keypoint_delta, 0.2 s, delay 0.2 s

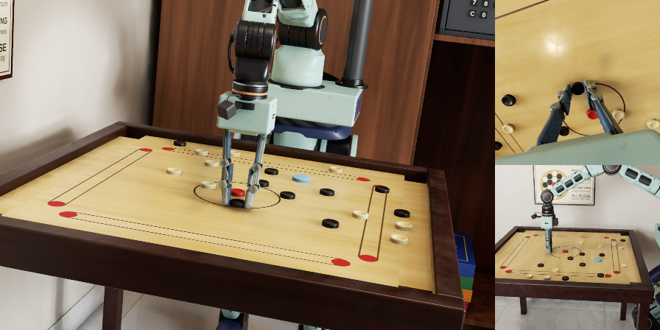R 26 399 1337, 0 100 0, -98 0 21, 30. Base. Camera 428, 3 25 97, 99 -11 0

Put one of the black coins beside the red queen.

R484485534496500502508500500 B500500500
